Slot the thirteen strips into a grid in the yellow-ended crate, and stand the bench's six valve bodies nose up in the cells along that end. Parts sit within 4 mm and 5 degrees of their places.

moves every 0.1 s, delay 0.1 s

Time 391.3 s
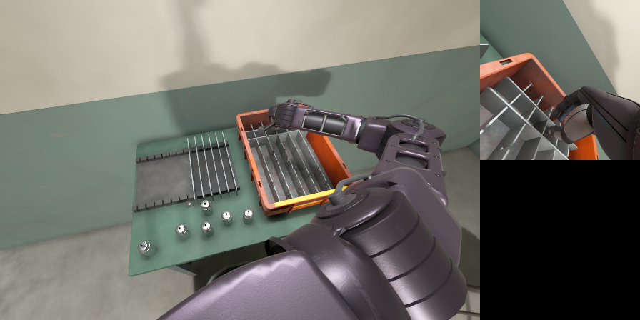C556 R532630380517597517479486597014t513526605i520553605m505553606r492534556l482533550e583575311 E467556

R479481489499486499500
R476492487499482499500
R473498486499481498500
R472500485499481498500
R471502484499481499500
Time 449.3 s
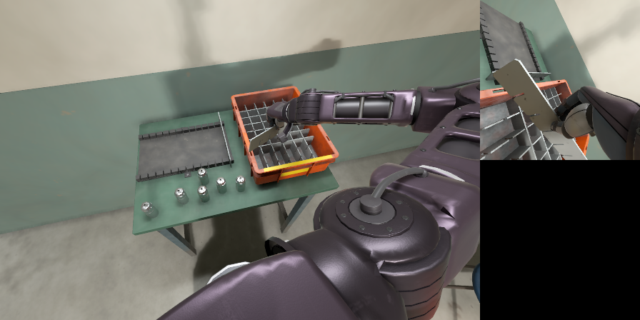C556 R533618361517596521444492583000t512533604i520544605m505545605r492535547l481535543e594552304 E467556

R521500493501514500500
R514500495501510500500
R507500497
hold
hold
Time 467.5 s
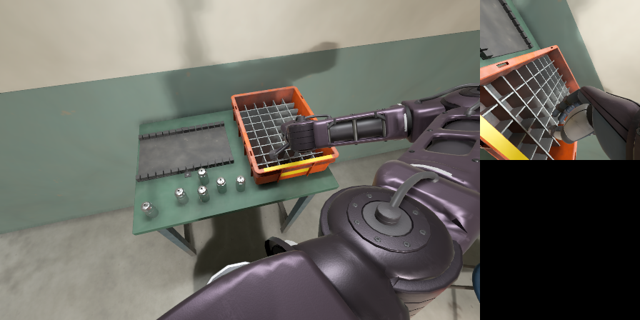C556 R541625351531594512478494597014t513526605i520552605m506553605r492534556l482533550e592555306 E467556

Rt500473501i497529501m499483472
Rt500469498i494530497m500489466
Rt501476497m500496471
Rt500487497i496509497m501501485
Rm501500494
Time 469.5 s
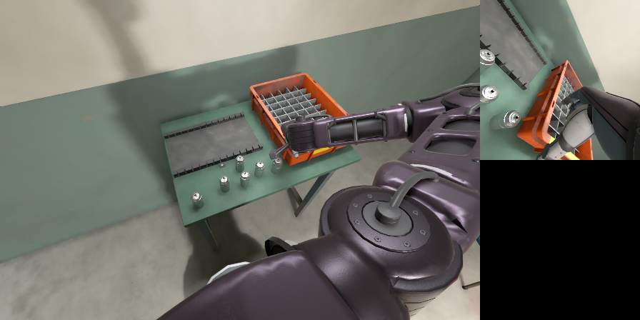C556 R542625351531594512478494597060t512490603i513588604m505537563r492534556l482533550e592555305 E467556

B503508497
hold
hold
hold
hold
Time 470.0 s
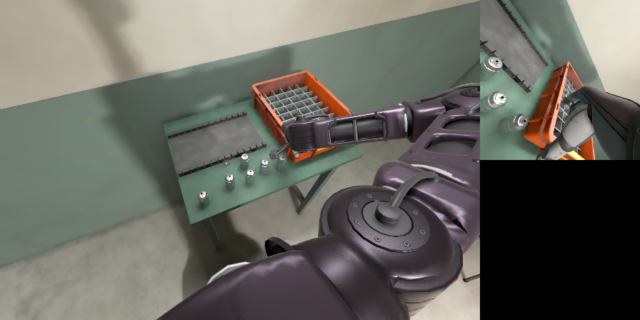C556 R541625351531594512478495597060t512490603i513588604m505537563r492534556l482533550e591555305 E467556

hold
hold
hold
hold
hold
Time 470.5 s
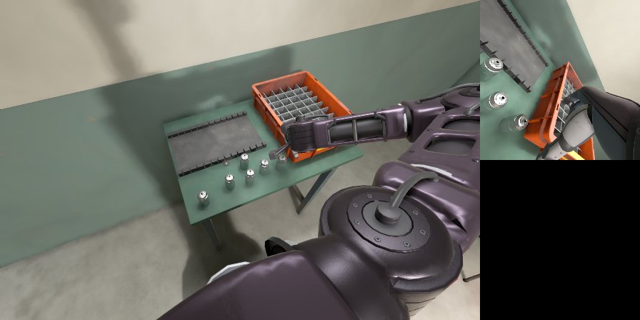C556 R541625351531594512478494597060t512490603i513588604m505537563r492534556l482533550e592555306 E467556

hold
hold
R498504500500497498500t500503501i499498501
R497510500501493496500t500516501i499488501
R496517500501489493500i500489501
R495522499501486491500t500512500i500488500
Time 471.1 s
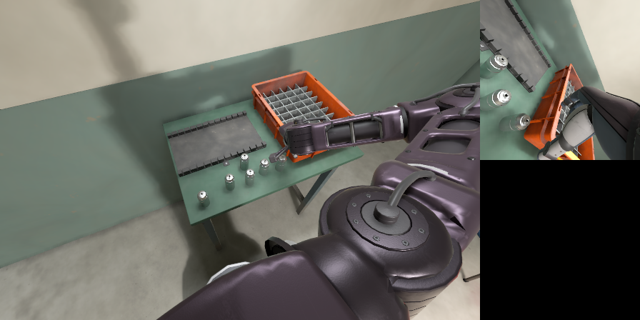C556 R541629351535592516469495595043t512502605i512578606m505537563r492534556l482533550e591556308 E467556

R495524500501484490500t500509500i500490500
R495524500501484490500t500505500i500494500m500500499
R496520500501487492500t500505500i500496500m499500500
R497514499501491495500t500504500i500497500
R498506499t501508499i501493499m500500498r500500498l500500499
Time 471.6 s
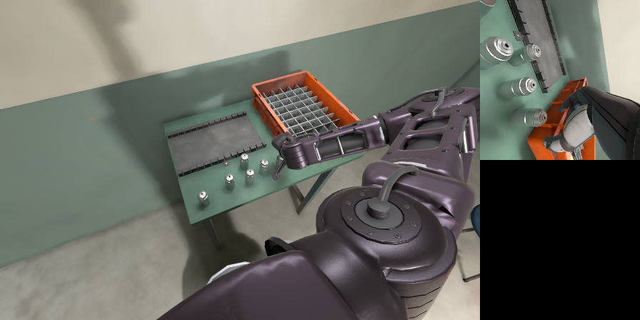C556 R539640352543586527447500585029t512511605i512569605m505537562r492534556l482533550e587561311 E467556

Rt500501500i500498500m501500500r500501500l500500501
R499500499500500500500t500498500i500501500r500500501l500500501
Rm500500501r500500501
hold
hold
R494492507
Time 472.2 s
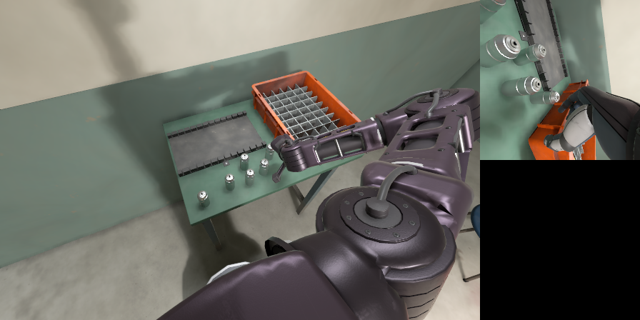C556 R539640352543586528446500584028t512511604i513567605m505537562r492534556l482533550e586561312 E467556

R488486516
R480485527
R476490532
R481503525
R490515513
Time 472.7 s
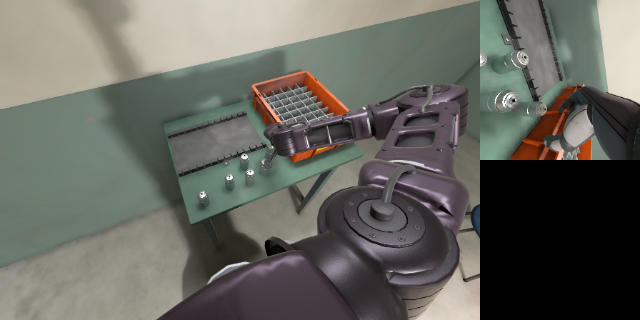C556 R531635363543586527446500584028t512511604i513568605m505537562r492534556l482533550e580562317 E467556

R497514504
hold
hold
hold
hold
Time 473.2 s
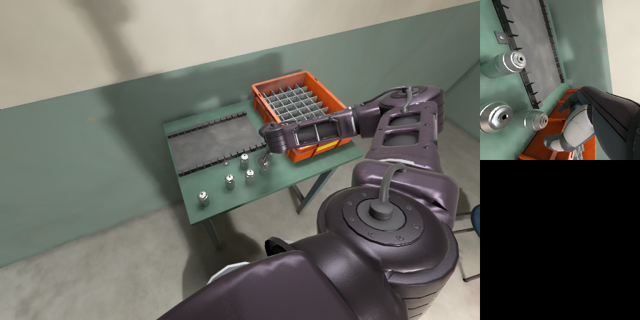C556 R530640365543586528446500584028t512511604i513568605m505537562r492534556l482533550e578564318 E467556

hold
hold
R500499499
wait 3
R499508499
R499517499e493506504
R499522499e491507505
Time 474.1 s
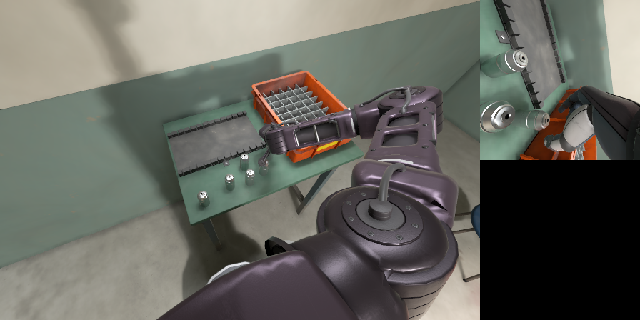C556 R530643365543586528446500584028t512511604i513568605m505537562r492534556l482533550e577566319 E467556

R499520500
R499513499
hold
hold
Rt500506500i500495500
hold
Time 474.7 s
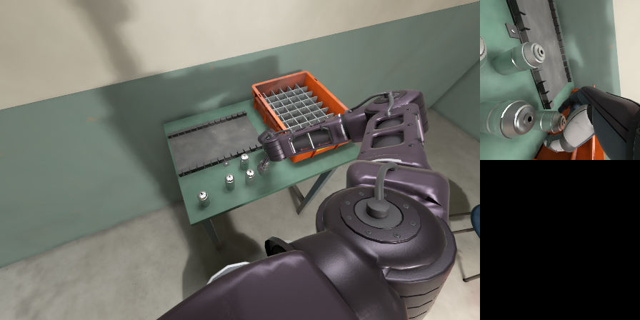C556 R530649365543586528446500584028t512511604i513567605m505537562r492534556l482533550e575568320 E467556

Ri500495500
Rt500504500i500495500
Rt500504500i500495500
Rt500504500i500495500
R500500499t500503499
Rt501511497i501488497m500500498r500500498l500500498
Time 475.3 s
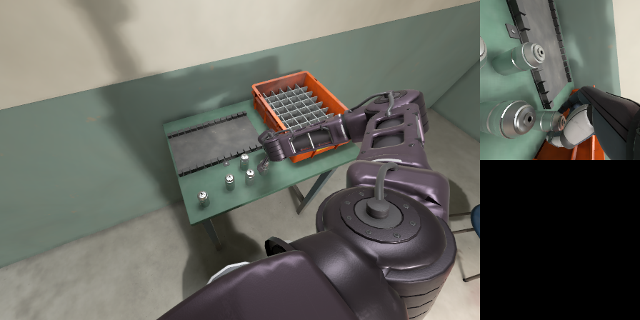C556 R530649365543586528446500584018t512518605i513561606m505537562r492534556l482533550e575568320 E467556

Rt502519495i503481494m500500497
Rt502520494i503480493r500500497
R499498499t502521494i503479494m500500497l501500498
R499490499r500500498
R499478499i502480494m500500497r500500498l501500498
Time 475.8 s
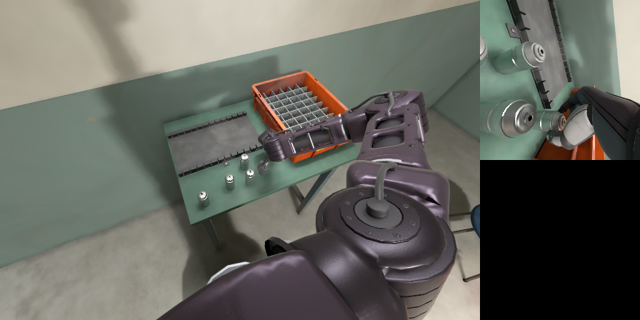C556 R530649365543586527446500584016t513519604i513559605m505537558r492534553l482533548e575567320 E467556

R499463500r500500498l500500498
R499451499
R500445499t501521494m500500498r500500498l500500498
R502445500
R510453503500503499500
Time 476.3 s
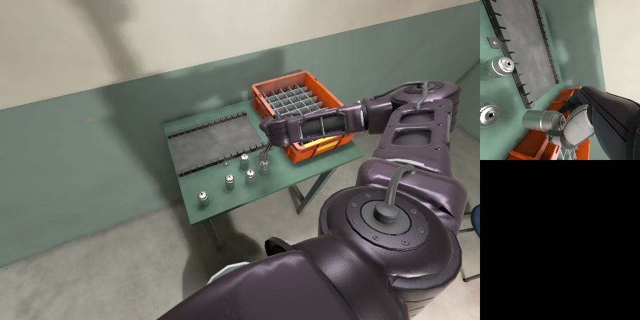C556 R530626365543586528446500584016t513519604i512559605m505537555r492534550l482533545e583558315 E467556

R521464506500508499500m500501498r500501498l500501499
R533479510501514500500
R542491513501517500500
R547497514500519500500
R547498515500519500500
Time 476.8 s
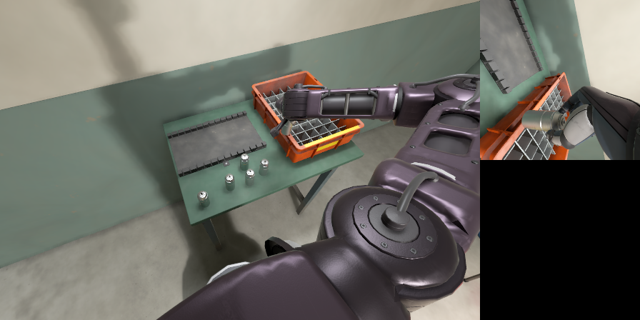C556 R546614369548586519464500593017t513519604i512559605m505538553r492534548l482534544e590554308 E467556

R548499515500519499500t500521494r499501499l500501499
R549499515500519499500
R548499514501519500500
R547498514501518500500
R548498514500518499500
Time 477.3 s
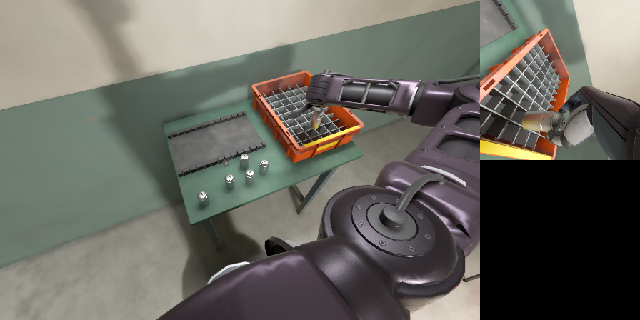C556 R572614377551586501498500600017t512519604i512559605m505538553r491535547l482535543e593553305 E467556

R548499515500519499500
R547499515501519500500
R546499515501518500500
R543501513500517499500
R536505510500515499500
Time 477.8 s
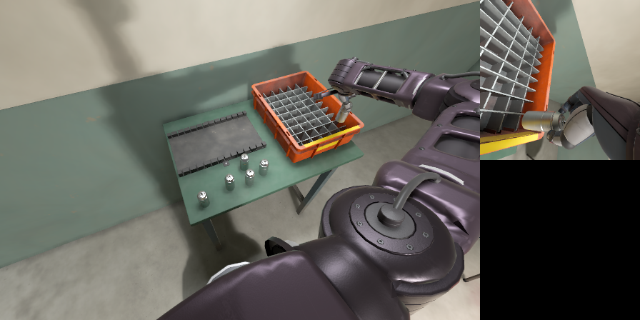C556 R597614384548586484532500595017t512519604i512559605m505538553r491535547l482535543e589554309 E467556

R523512507501509499500
R511520503
R503525500e491505510
R500526499500500500500
R499522500
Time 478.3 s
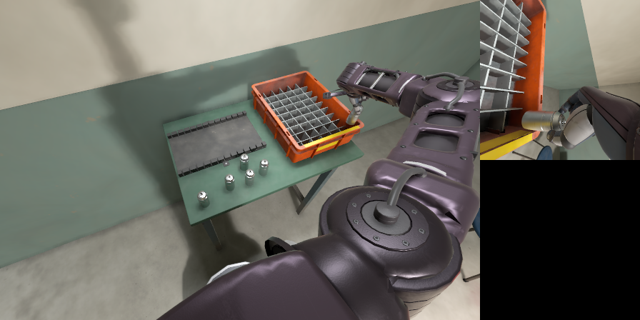C556 R607624387547586478542500591017t512519604i512559605m505538553r491535547l482535543e584558314 E467556

R499519499
R499511498
hold
hold
R499498499
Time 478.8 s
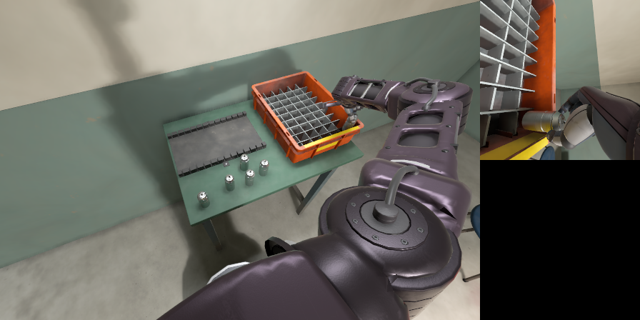C556 R607631386547586478542500591017t512519604i512559605m505538553r491535547l482535543e583560315 E467556

R499499499
R501501498500500501500
R502504496
R502508497501500501500
R500511498
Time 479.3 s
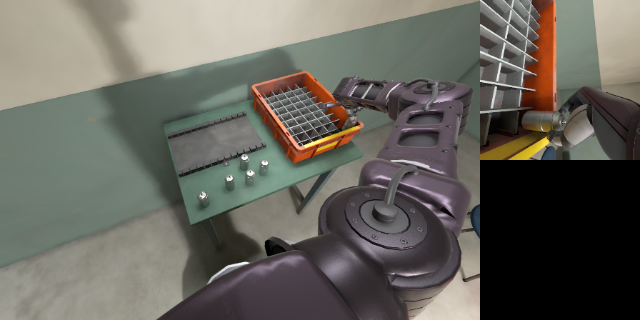C556 R608633386546586478543500590017t512519604i512559605m505538553r491535547l482535543e583561315 E467556

R498515499
R497518499
R498519499
R499519499
R499515499
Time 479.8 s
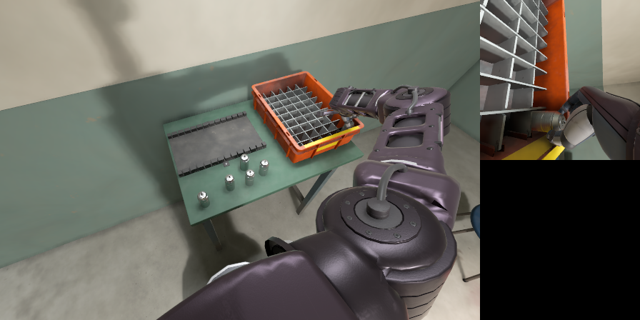C556 R607642386545587479543500591017t512519604i512559605m505538553r491535547l482535543e578566317 E467556

R499510499
R499505498
hold
hold
hold
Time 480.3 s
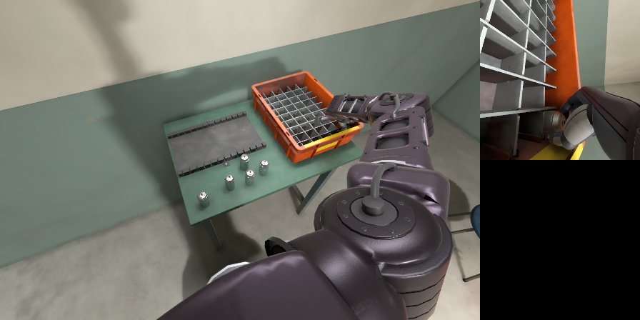C556 R607646386545587479542500591017t512519604i512559605m505538553r491535547l482535543e577568318 E467556

hold
hold
R499498498
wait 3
R499500498t501515496i503484495r500501500
Rt500505499i501494499
Rt500499500i500501500r500499500
Rt500496500i500503500r500499500
Ri500502500
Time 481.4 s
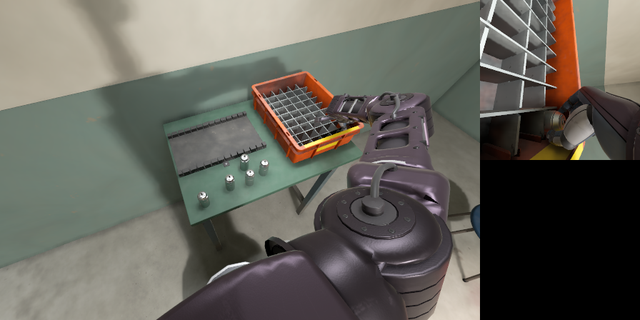C556 R607647386545587479543500591018t512519604i512562605m505538553r491535547l482535543e577568318 E467556

hold
R500498499
R500494499t499496500
R500487498
R500479498t498496500
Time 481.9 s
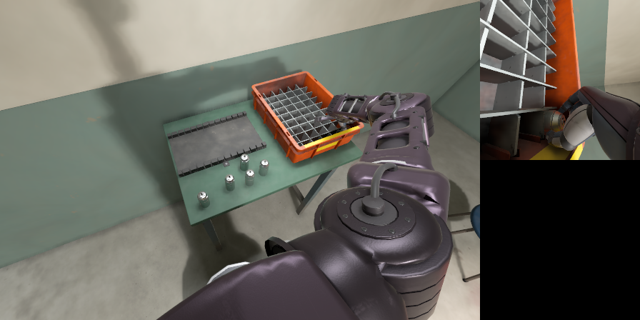C556 R607645386545587479542500591020t513517604i512562605m505538553r491535547l482535543e578567318 E467556

R500472498
R500465498
R500460498t497496501i499502500
R499466498i500501500
R499477499t500501500m500499504r500499502l500499501
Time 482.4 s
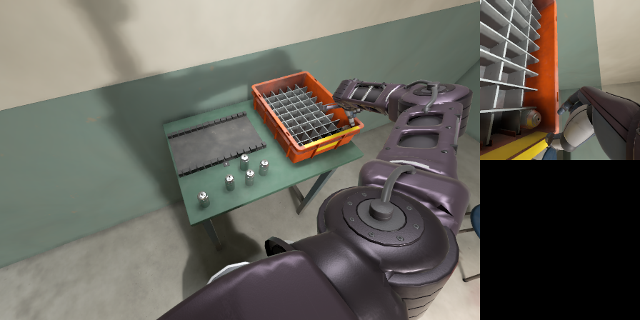C556 R607629386546587479543499591025t511513604i512563605m505538553r491535547l482535543e585559313 E467556

R499488500i501499500m500500505r500499505l500498504
Rt502503500m500500505l500499503
Rm500500505l501499505
R499499499m500499504r500500502
Rm500499503r500500502l501499503
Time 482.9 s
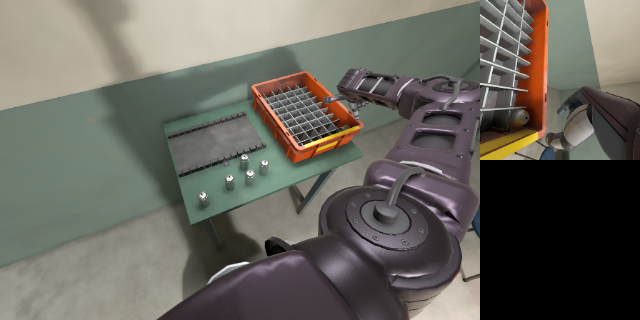C556 R607625386545587479542500591022t512516604i513563605m505537560r491534552l482533548e586558312 E467556

Rm500500502 B499496500
Rr500500502l500500501 B498489500
B497480500
B495472500
Rr500500501 B494465499
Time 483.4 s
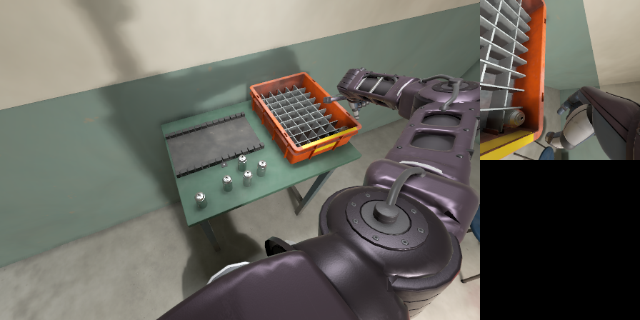C556 R608625386546586479543499590021t513516605i513563605m505537562r492534555l482533550e589558314 E467556

B493459499
B492454499
B491450500
B491447500
B491446500
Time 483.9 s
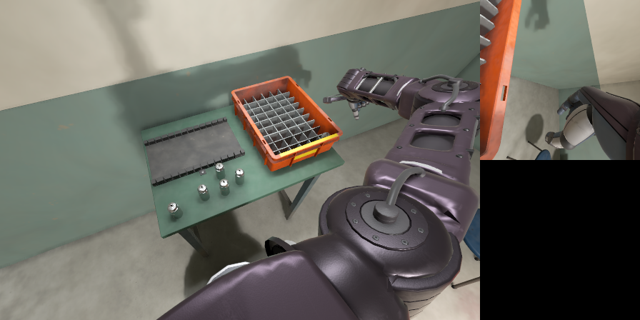C556 R608625386546587479542500591021t513516605i513563605m505537562r492534556l482533550e589558314 E467556

B491446499
B491448499
B491449499
B492452500
B493458500
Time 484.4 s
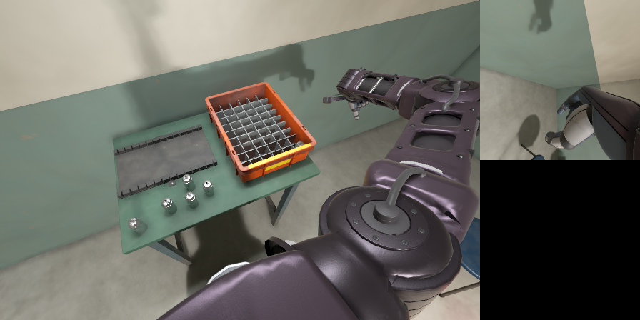C556 R607625386545587479542500591021t513516605i513563605m505537562r492534556l482533550e588558313 E467556

B494463500
B495470499
B496478499
B497486500
B499494500
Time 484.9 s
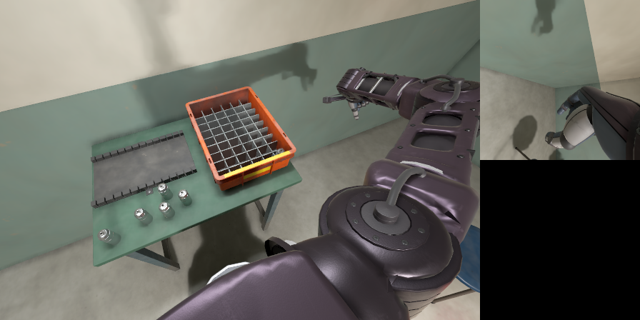C556 R607625386545587479542500591021t513516605i513563605m505537562r492534556l482533550e586557312 E467556

hold
hold
hold
hold
R491500495500498502500t500495500i500505500
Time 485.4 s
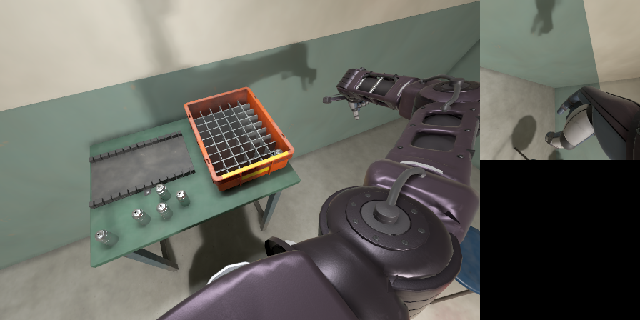C556 R607625386546587479543500591021t513516605i513563605m505537562r492534556l482533550e586558312 E467556

R479499489499496503500
R465499482498494505500
R454500477497491507500
R450500474497490508500
R449500473497490509500
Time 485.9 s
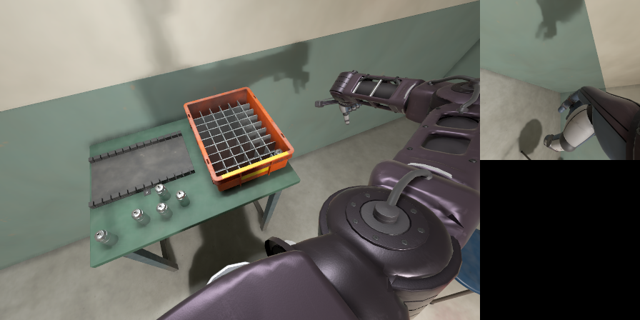C556 R592625378541589481532505595028t513511605i513567605m505537562r492534556l482533550e591554307 E467556

R448501474497491509500
R448501474496491509500
R448501475496490508500
R448501474496490508500
R448501474497490509500
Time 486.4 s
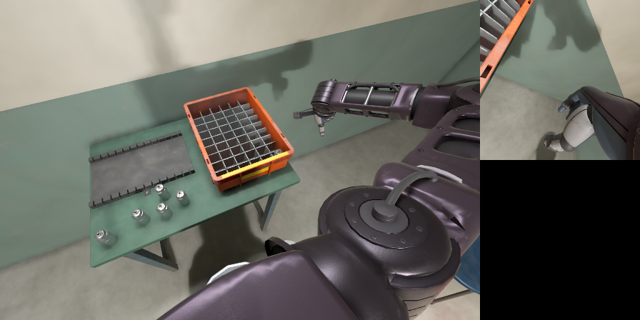C556 R565626365530594483514514598028t513511605i513568605m505537562r492534556l482533550e592553306 E467556

R449501474497490509500
R449501474497490509500
R449501475496490508500
R448501475496490508500
R448501475497491508500
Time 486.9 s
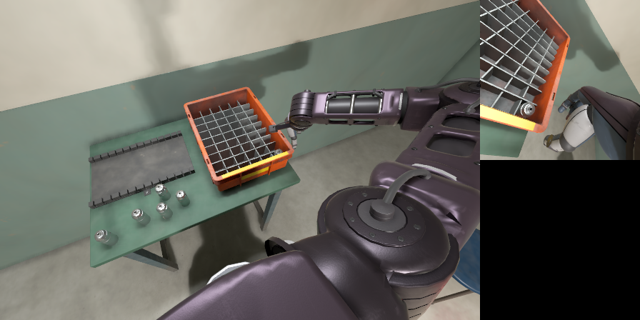C556 R538626352519597482493519598028t513511605i513568605m505537562r492534556l482533550e588556310 E467556

R449501475497491509500e484506516
R449501475497490509500
R450500475497490508500
R449501474497490508500
R450501476497490508500
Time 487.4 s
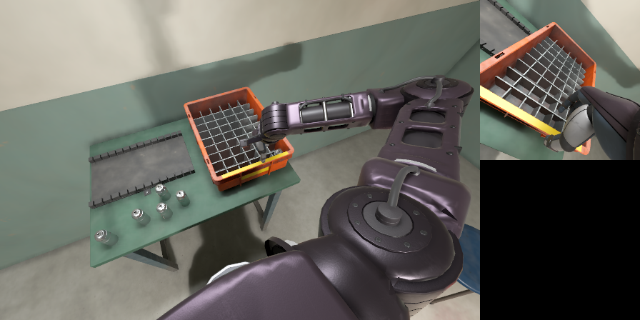C556 R511627339508598479473522594028t513511605i513568605m505537562r492534556l482533550e578561319 E467556

R449501475497490509500
R450501475497491508500
R449501475497491508500e467512516
R449501475497490509500e465511514
R449501475497490509500
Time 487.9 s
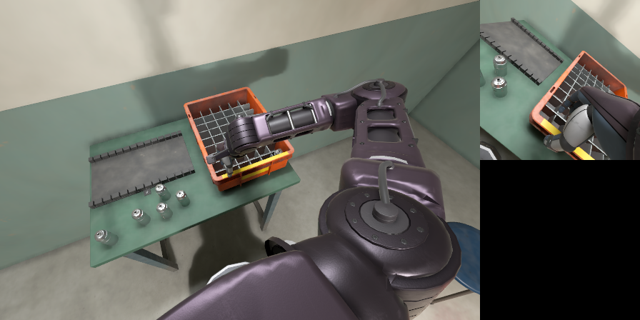C556 R484628326498597475454521586028t513511605i513568605m505537562r492534556l482533550e560568328 E467556

R450501475497490508500
R450501475497490508500
R449501475497490509500
R450501475497491509500e461513502
R449501475497491508500e459510501
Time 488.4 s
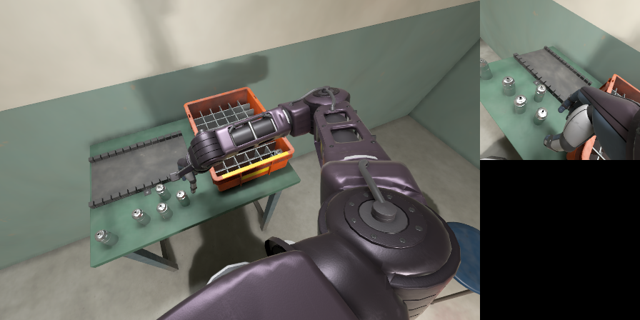C556 R457628314488594468436518575028t513511605i513568605m505537562r492534556l482533550e540576331 E467556

R450501475498490508500
R449501475498490509500
R449501474497490509500
R449501475497490509500e460510490
R449501475497491509500e460507489
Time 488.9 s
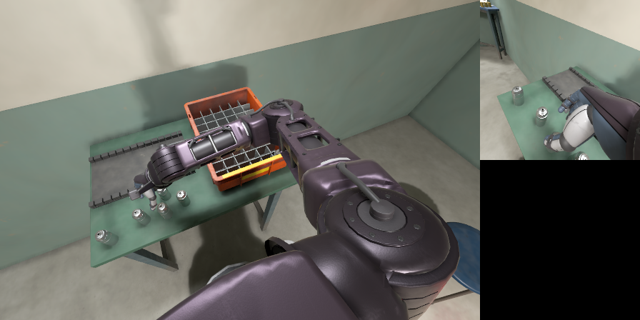C556 R431629301481590460422511561028t513511605i513568605m505537562r492534556l482533550e518582328 E467556

R449501475497491509500
R451503476498491508500
R454512477498491508500
R461523481498493507500
R475527488499496504500
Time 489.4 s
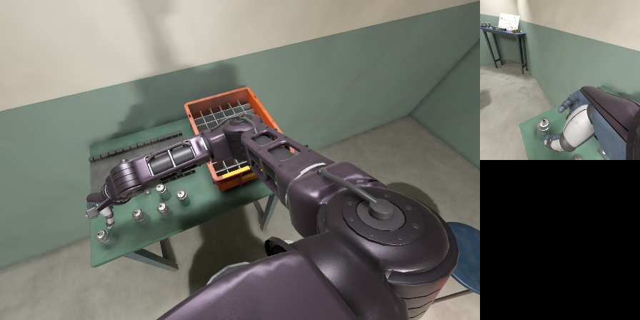C556 R406632288476585452412502547028t513511605i513568605m505537562r492534556l482533550e499587319 E467556

R488525494
R497516498
hold
hold
hold
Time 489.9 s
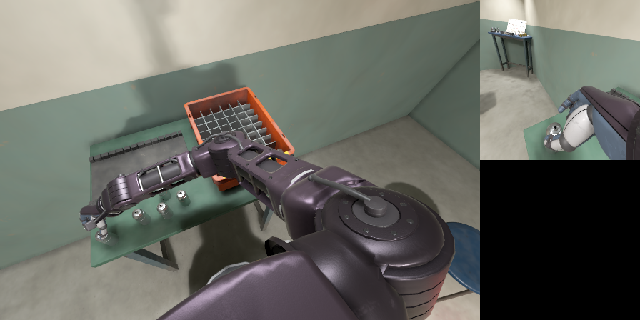C556 R400641286475584451411500545028t513511605i513568605m505537562r492534556l482533550e496591315 E467556

hold
hold
R501501500
hold
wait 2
R499509499
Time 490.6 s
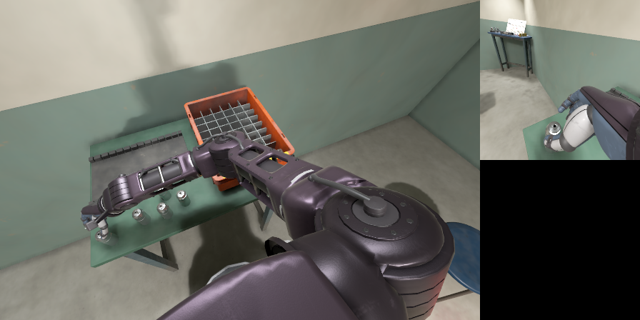C556 R401641286475584451411500545028t513511605i513568605m505537562r492534556l482533550e496591315 E467556

R499518500
R499522499e496506493
R499520499
R499513499
hold
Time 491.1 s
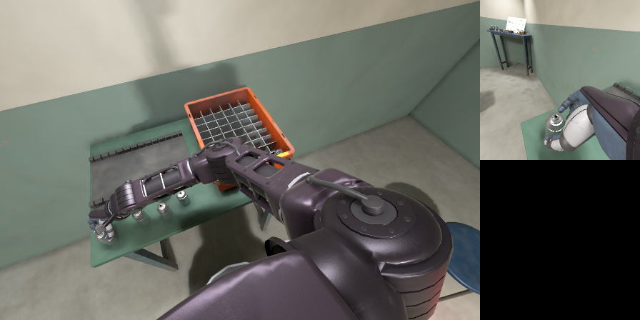C556 R400650287475584451411500545028t513511605i513568605m505537562r492534556l482533550e495594312 E467556

hold
Rt500506500i500495500
hold
Rt500506500i500495500
Rt500505500i500495500
Rt500504500i500495500
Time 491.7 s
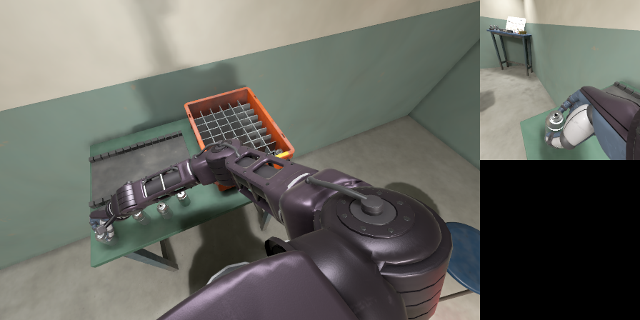C556 R400650287475584451411500545019t513518605i513562605m505537562r492534556l482533550e495594312 E467556

Rt500504500i500499500
Rt500504499i500495499
Rt501512497i502487497m500500498r500500498l500500498
Rt502519494i503479494m500500497
Rt502520494i503479494r500500497l501500498
R500498499t501521494i502479494m500500497l501501498
R500490499t502520494r500500498
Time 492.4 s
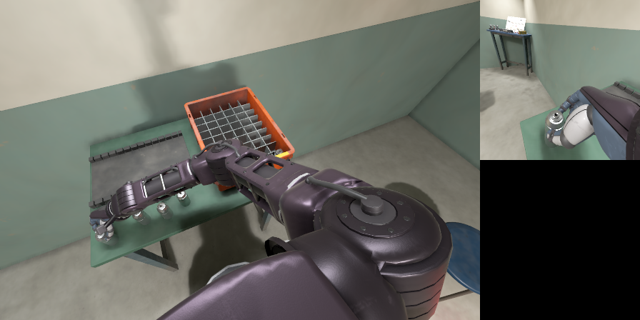C556 R400650286475584451411500545016t512520604i513560605m505537559r492534553l482533548e495594312 E467556

R500478499m500500497r500500498l500500498
R500463499r500500498l500500498
R500451499
R500444499m500500498r500500498l500500498e500472518
R503446501e501470518
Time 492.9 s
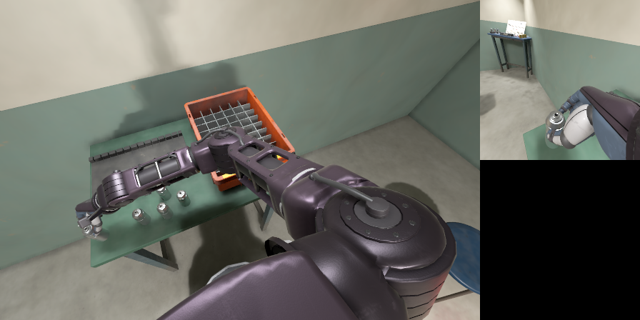C556 R400630287475584452411500545016t512520604i512560605m505537556r492533550l482534545e496585318 E467556

R513452506500499500500e511472520
R526462513m500500498r500501498l500501499e524477522
R538476521500498500500e537484523
R545491525e546490521
R547499526500498500500e550492517
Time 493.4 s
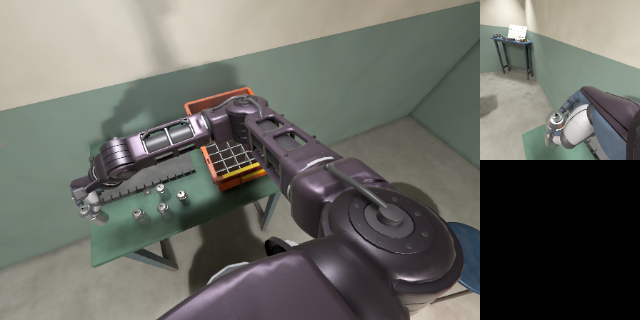C556 R415614295476584452410500544016t513520604i512560605m505537553r492534548l482534543e510575329 E467556

R548500526500498500500e551490514
R548500526500498500500e552487511
R548501527500498500500
R548501527499498499500
R548500527500498499500
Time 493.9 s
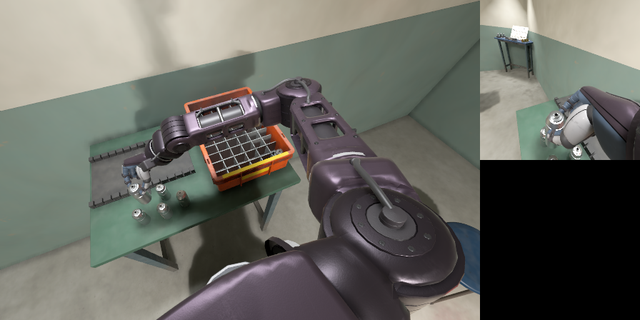C556 R440614309477584451409500541016t513520604i512560605m505537553r492534548l482534543e537569334 E467556

R547499526500498500500
R547500526500498500500
R547500526500498500500
R547500526500498499500
R547499526500498499500
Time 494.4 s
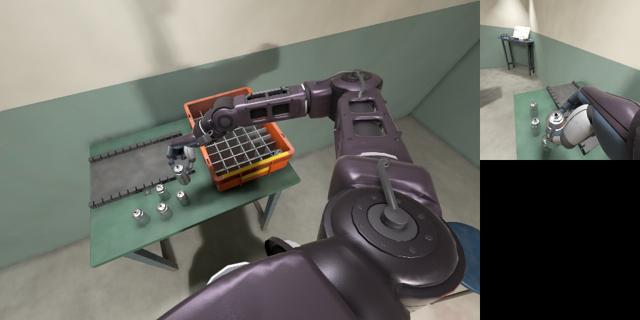C556 R465614323479584450408500538016t513520604i512560605m505537553r492534548l482534543e560564329 E467556

R547499526500498500500
R544502524500498500500
R539505521500498500500
R525513514
R511521506e502503498
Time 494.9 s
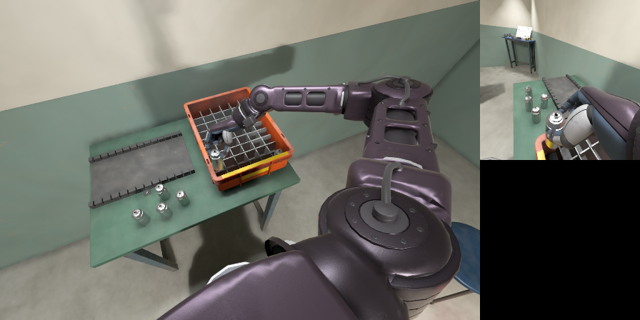C556 R486617335480584449407499536016t513520604i512560605m505537553r492534548l482534543e573564322 E467556

R503526501
R500526499t501520494i504479493m500501499r500501499l500501499
R499524498
R499520499
R499512499
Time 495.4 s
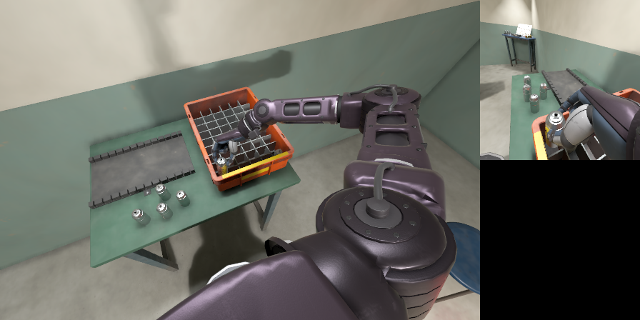C556 R487630335480584449407500536017t511520604i514560605m505538552r492535547l482535542e571569322 E467556

hold
hold
hold
hold
Rt504520494i502479494r500501500
